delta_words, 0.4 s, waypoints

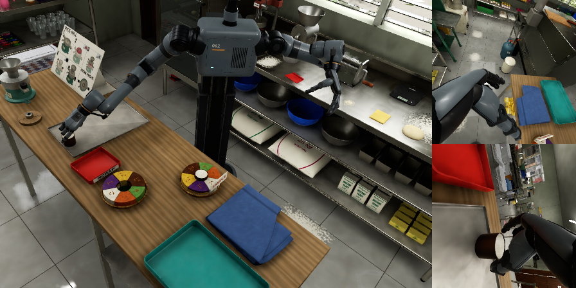R -614 1125 1257, -58 81 10, -29 -9 -95, 47, tips 17 3 124, 27 90 125, 6 44 75, -13 40 67. L 480 757 1140, -66 64 -40, -74 -42 53, 96, tips 17 13 122, 29 -106 123, 6 -107 125, -18 -107 121. Base. Camera 1188, 6 67 74, 100 -9 0

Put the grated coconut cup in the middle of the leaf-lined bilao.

R down 4 cw 1 close 10t500507500i500492500m500500499r500500500 L right 1 B500500500
